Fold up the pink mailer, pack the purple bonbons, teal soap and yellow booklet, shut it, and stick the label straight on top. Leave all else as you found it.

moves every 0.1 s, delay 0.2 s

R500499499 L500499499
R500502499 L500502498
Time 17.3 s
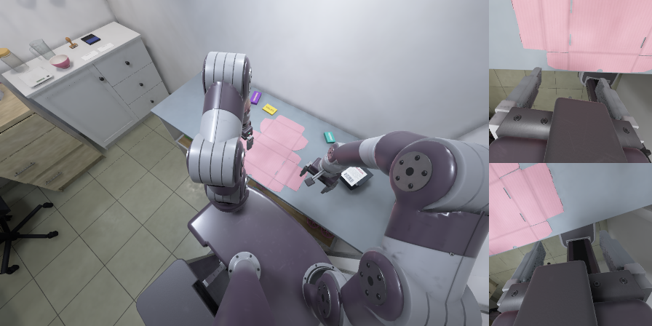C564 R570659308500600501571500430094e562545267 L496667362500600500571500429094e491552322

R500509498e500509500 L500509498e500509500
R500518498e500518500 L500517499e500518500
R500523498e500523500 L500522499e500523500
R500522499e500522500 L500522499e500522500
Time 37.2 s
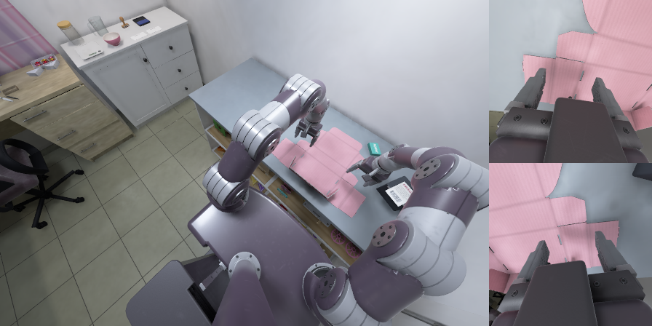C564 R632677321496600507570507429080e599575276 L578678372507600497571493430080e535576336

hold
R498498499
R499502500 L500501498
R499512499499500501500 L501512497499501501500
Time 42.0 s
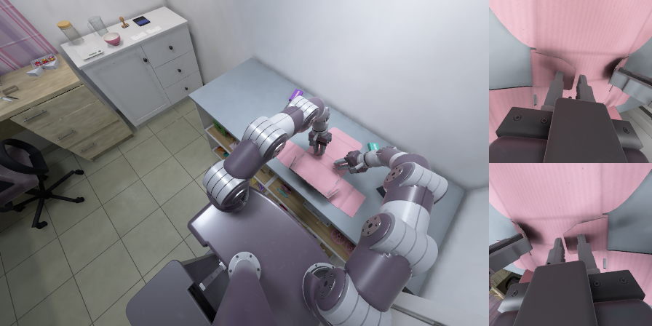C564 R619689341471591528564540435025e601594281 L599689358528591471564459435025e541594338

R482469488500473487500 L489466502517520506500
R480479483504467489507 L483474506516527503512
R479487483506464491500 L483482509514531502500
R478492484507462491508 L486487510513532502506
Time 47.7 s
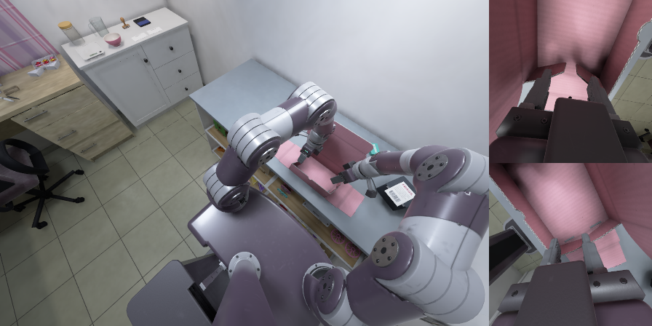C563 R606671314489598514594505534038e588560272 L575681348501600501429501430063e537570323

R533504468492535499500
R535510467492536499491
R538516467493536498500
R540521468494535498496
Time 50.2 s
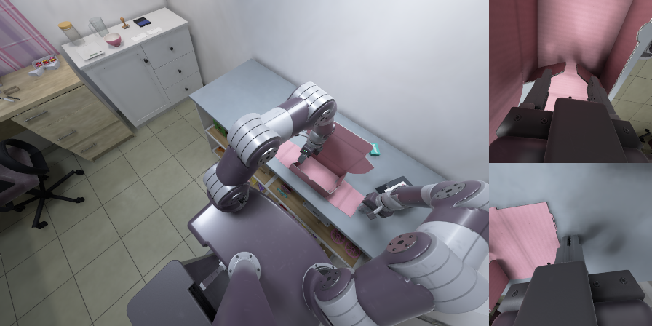C563 R638696287499600500570500429004e610579265 L575681349501600501429501430062e537570323

R493500506
R495495505502500503500
R495490504505499505500 L496510499
R496485504509500509500
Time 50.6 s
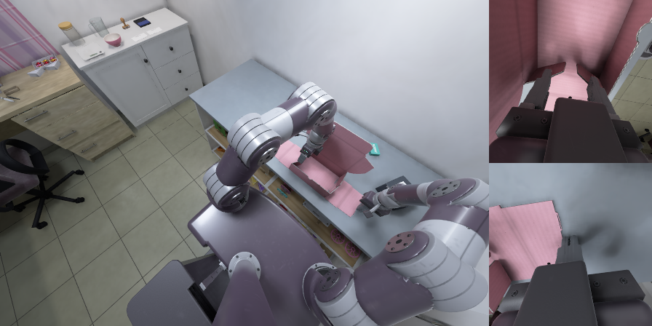C563 R636696288501600500570500429002e609579267 L575681349501600501429501430063e537571324

R495483505512500512500
R492482508514500514500
R489483512514500514500
R486485515513500513500
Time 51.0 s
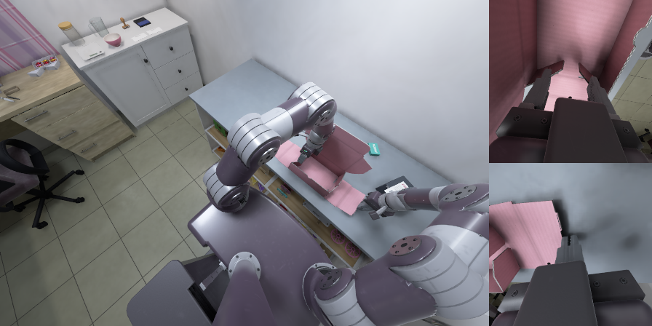C563 R635691289489599511570515430003e611576262 L575681349501600501429501430063e537571324

R484488517513500512500
R483492518511500511500
R484496516509500509500
R489507510507500507500
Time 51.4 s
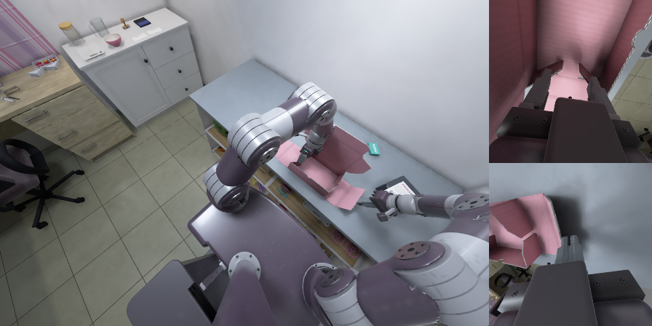C563 R630685294471591529565541436004e613575257 L575681349500600501429501430063e537571324

R494518505505500505500
R496524502
R496522502
R494512504
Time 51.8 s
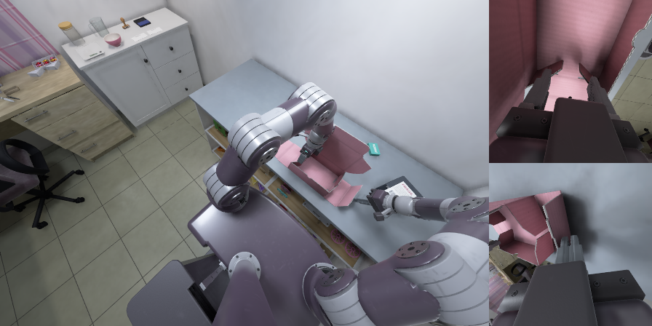C563 R626687298462584538560554441004e615581257 L575681348500600501429501430063e537571324

R493500505
R494491505501500500500
R494487506501500501500
R492484507 L497509500
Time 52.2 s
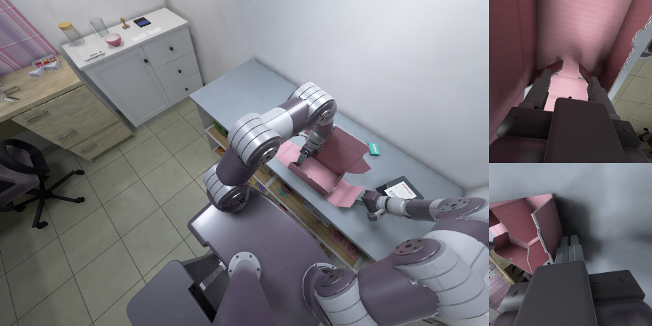C563 R625692300462584539559554441003e615585259 L575681348500600500429500430064e537571324

R490481509
R488480511
R486480513499500500500
R484483515
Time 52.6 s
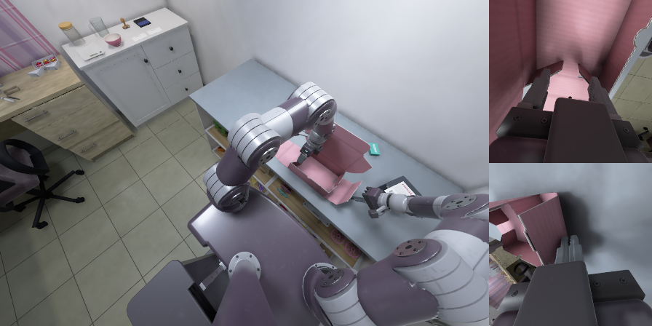C563 R622686302461583539559555441003e613580259 L575681349500600501429500430066e537571324

R482488517
R482492518499500499500
R483495517498500498500
R484497515496500496500
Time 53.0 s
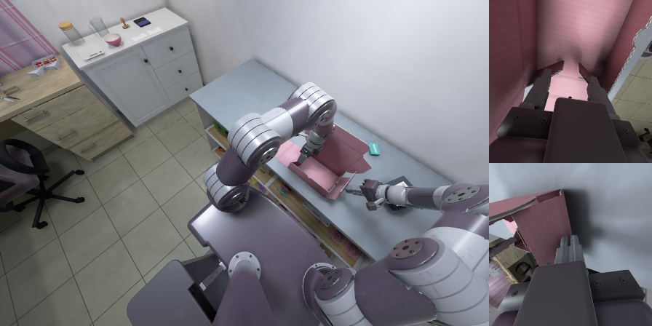C563 R617679308461584539559555441004e608573262 L575681349500600501429501430063e537571324

R486499513493499493500
R489502510491499491500
R492505507491500492500
R494507505492500493500
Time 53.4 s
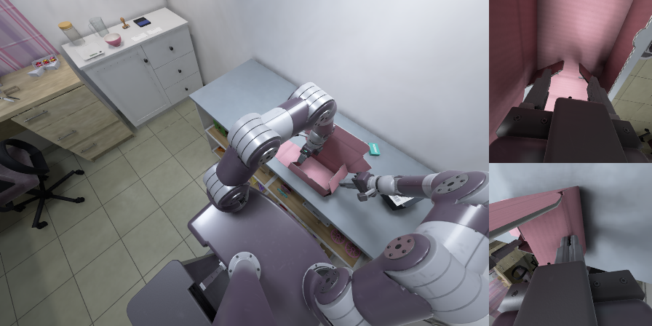C563 R611677314467588534562548438004e602570267 L575681349501600501429501430063e537571323

R495508503492500493500
R496509501488500489500
R497510500483499484500
R498510499480499482500
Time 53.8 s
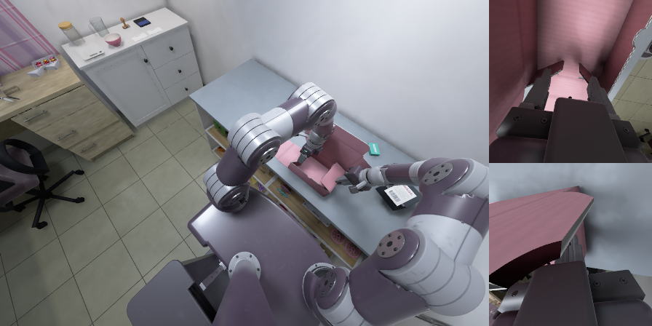C563 R609678316477595523567533433004e596568272 L576681349501600501429501430063e538571324

R498511499481500483500
R498510499488500489500
hold
hold
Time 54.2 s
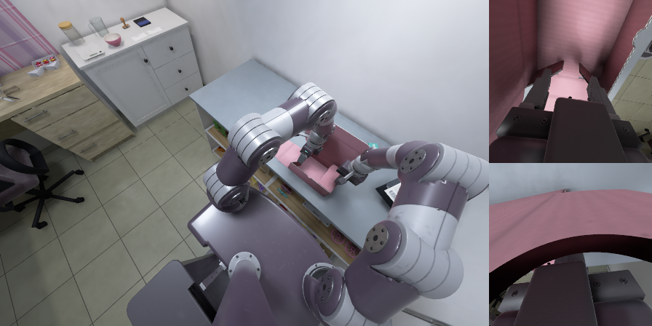C563 R609679316502600499570498429004e587567280 L576681349501600501429501430063e538571324

hold
R498509498507499509500 L497503499
R498508498514499517500 L499496496497500499492
R499506497518500519500 L511491481489500491500
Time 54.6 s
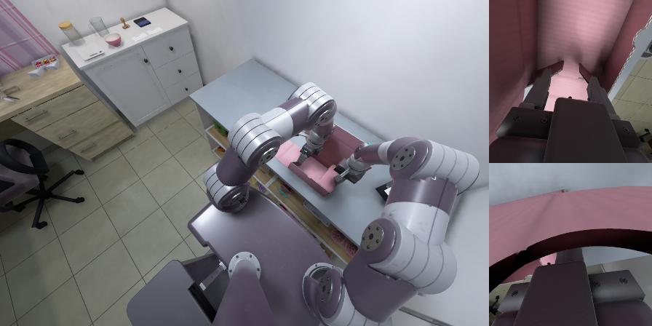C563 R609679317506600496570493429003e585567282 L576681349501600501429501430063e538571324

R500503497517501518500 L526486467481500481500
R500503498511501511500 L537490459478500477500
R500504499504500505500 L543496458478500477500
R499504499 L544500458478500477500
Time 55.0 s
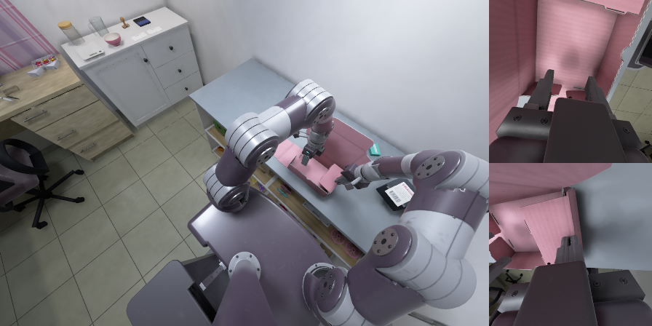C564 R609678316482597518569525432004e594566273 L580678341513598487429500429055e535569323

L542502461479500478500
L529510473486500485500
R497504500 L517518484493500492500
R496499501498500499500 L508523491497500496500
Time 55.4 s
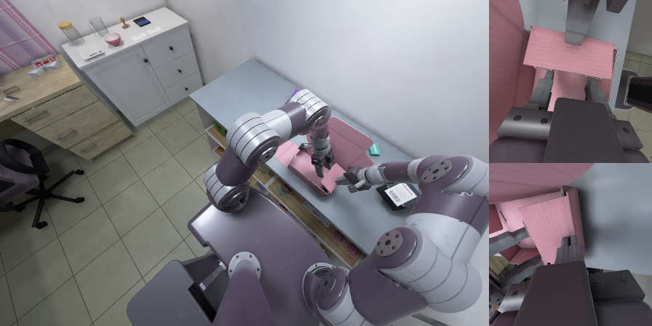C563 R609678315479595522568531433002e596567272 L597679324540582459429500429055e537577323

R497493501497500498500 L506522493498500498500
R507496491497500497500 L504515495
R518502481497500497500
R514515483497500497500 L499499499
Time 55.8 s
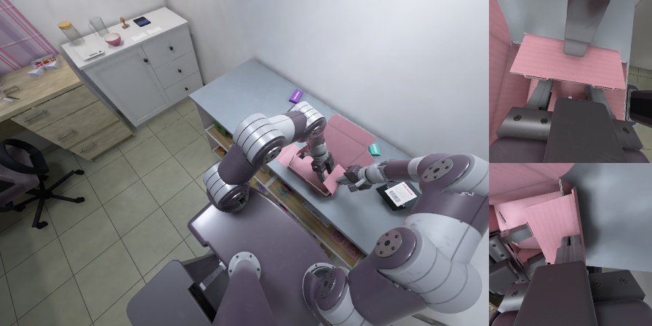C564 R609676315480596519568528432004e594565272 L601687320546576453429500429055e539587324

R504526493497500497500 L499501499
R494526503 L501506498499500499500
R489523509498500499500 L503510497499500498500
R489523508 L506511497
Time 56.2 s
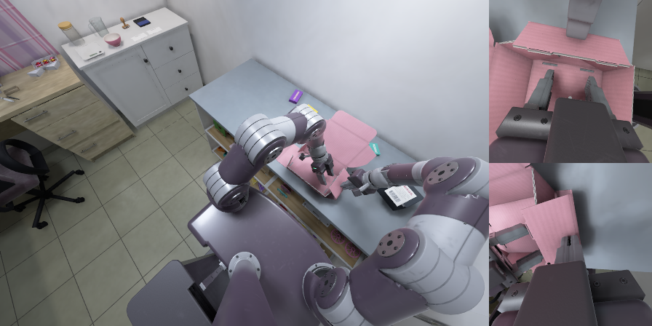C563 R614680311485597516569522431004e597567271 L601688320546576454429500429055e539588325

R501501502500500500500 L499498504500500501500
R504502500
hold
hold
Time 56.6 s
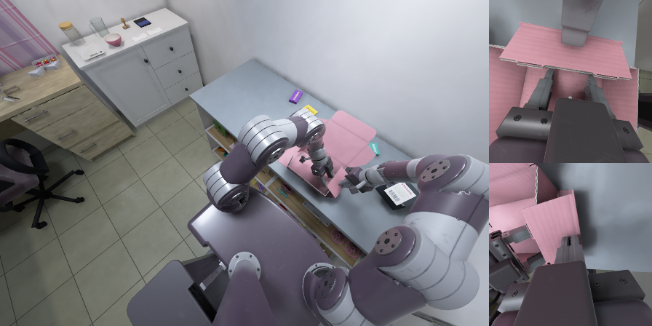C563 R613679312485598516569522431004e597567273 L602690319547575453429500429055e541591325

hold
L491488508502499502500
R498501499499500500500 L482478518504498504506
R495492500498499499500 L476471525508498508500
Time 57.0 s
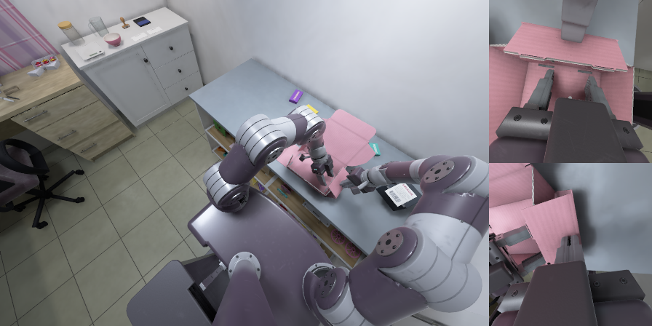C563 R614679312485598517569522431004e596567272 L601689319546575453429500429055e540589324

R493481502497496497510 L473471529511498511514
R489472505499486496500 L470470535515499516500
R486470509502475496518 L467472541517500520512
R483475513506465496500 L469475547519500521500
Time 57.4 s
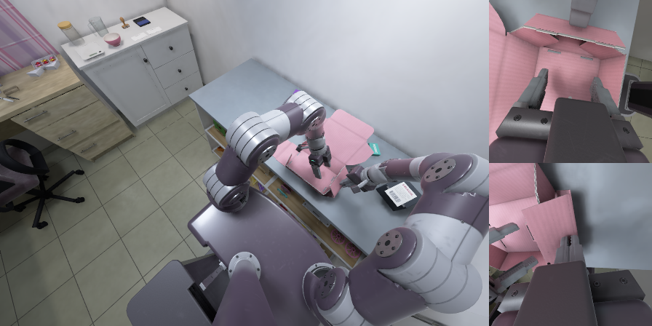C564 R612676312486598514571519432014e594564271 L593679328540584463431500427074e534576324

R480483516508458496517 L472480553520500520508
R476495519508455496500 L479489557519500518500
R475506521508455495517 L485497556516500514500
R474515522509455495500 L492500538511500508500
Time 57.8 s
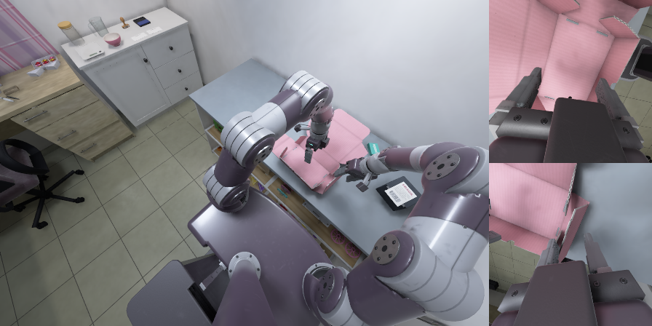C563 R606666318486598514595517474049e587558271 L581668348516598487432501427094e532564324

R473518522509455495518 L496500515
R472519522509455494500
R474518520509458495500
R483512513506473497500
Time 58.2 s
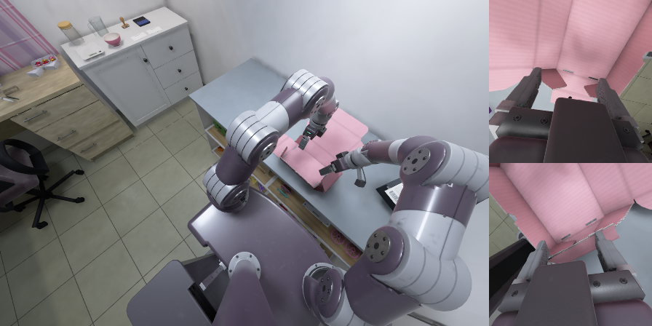C564 R595670327484597516592509539084e582562276 L577668363503600502431503427094e533566327

R493505505
hold
L500499499
hold
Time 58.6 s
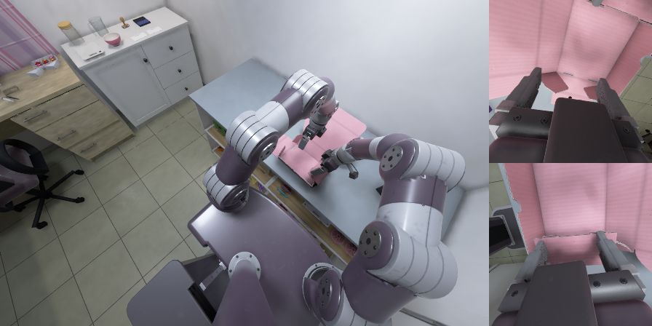C564 R588675333483597517569499573084e579567281 L577668363503600502431504427094e533566327

hold
R494492506499503500497 L492499512500502501500
R488485513497509499491 L484499524500504501500
R486488516494523497500 L480499531500505500500
R488497513491536497495 L480499530500505499500
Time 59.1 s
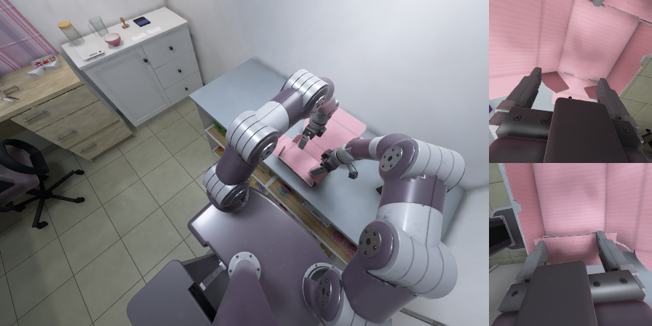C563 R587674334483597517570499572081e578567282 L576668365502600502430503428094e533567329

R491506509490544497500 L487499518501504500500
R494514505489548497495
R496521500490550498500
R498526498492551499496 L501499498
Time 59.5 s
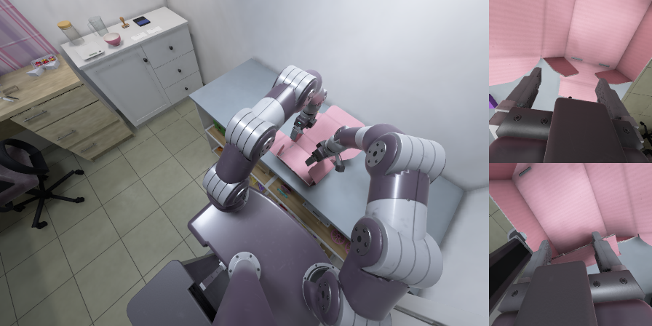C564 R582672340494599512594502534071e572567285 L569668376503600502426503433094e529568334

R500534495494551500500
R502541492496550501500
R500551486497542502500
R502499503502501500500
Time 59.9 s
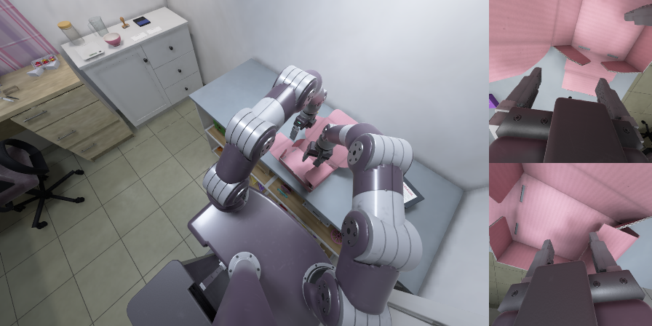C564 R582679343502600503593499463062e569575291 L569668377502600502425503433094e530568335

hold
hold
hold
hold
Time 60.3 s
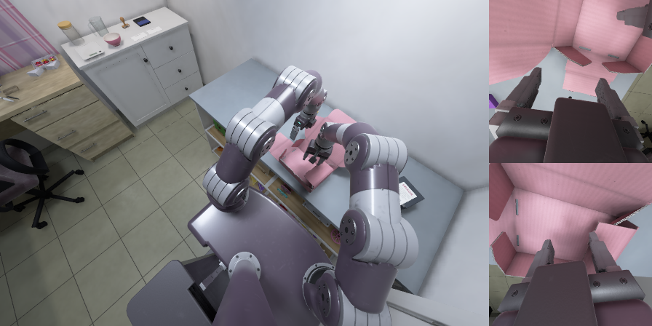C564 R583678343506600501590496457061e568575291 L569668377502600502425503433094e530568335

R497497499500509504479 L496497499
R493494499499518506469 L492496500
R490496498500525505500 L491497498
R489501497501527502500 L494498495
